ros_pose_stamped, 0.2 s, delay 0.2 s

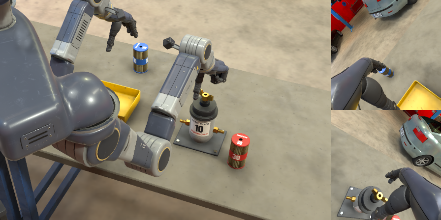R 610 23 220, 0 0 -100, 95 31 0, 89, tips 18 -3 126, 24 106 124, 6 96 126, -10 39 64, -21 38 58. L 519 338 245, 0 0 -100, -98 -20 0, 96, tips 15 12 123, 21 -106 124, 4 -106 125, -13 -107 122, -28 -104 102. Base. Camera -201 -782 1145, 47 57 -67, 79 -61 4
right_pose: {position: {x: 0.6096, y: 0.0232, z: 0.2200}, orientation: {x: -0.587, y: -0.809, z: 0.003, w: 0.000}}
right_gripper: {position: 0.0889}
right_thumb: {thumb_x: 0.0184, thumb_y: -0.0027, thumb_z: 0.1258}
right_index: {index_x: 0.0240, index_y: 0.1063, index_z: 0.1241}
right_middle: {middle_x: 0.0065, middle_y: 0.0961, middle_z: 0.1262}
right_ring: {ring_x: -0.0096, ring_y: 0.0391, ring_z: 0.0641}
right_little: {little_x: -0.0212, little_y: 0.0381, little_z: 0.0579}
left_pose: {position: {x: 0.5187, y: 0.3379, z: 0.2446}, orientation: {x: 0.774, y: -0.633, z: -0.001, w: 0.002}}
left_gripper: {position: 0.0960}
left_thumb: {thumb_x: 0.0150, thumb_y: 0.0120, thumb_z: 0.1231}
left_index: {index_x: 0.0211, index_y: -0.1057, index_z: 0.1242}
left_middle: {middle_x: 0.0040, middle_y: -0.1062, middle_z: 0.1253}
left_ring: {ring_x: -0.0125, ring_y: -0.1069, ring_z: 0.1215}
left_little: {little_x: -0.0281, little_y: -0.1044, little_z: 0.1022}
base: {forward: 0.0000, left: 0.0000, turn_left: 0.000}

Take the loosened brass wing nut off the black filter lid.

right_pose: {position: {x: 0.6104, y: 0.0232, z: 0.2162}, orientation: {x: -0.601, y: -0.799, z: -0.001, w: 0.001}}
right_gripper: {position: 0.0899}
right_thumb: {thumb_x: 0.0148, thumb_y: -0.0008, thumb_z: 0.1244}
right_index: {index_x: 0.0237, index_y: 0.0982, index_z: 0.1251}
right_middle: {middle_x: 0.0064, middle_y: 0.0956, middle_z: 0.1253}
right_ring: {ring_x: -0.0096, ring_y: 0.0404, ring_z: 0.0658}
right_little: {little_x: -0.0208, little_y: 0.0388, little_z: 0.0597}
left_pose: {position: {x: 0.5190, y: 0.3378, z: 0.2445}, orientation: {x: 0.774, y: -0.633, z: -0.002, w: 0.002}}
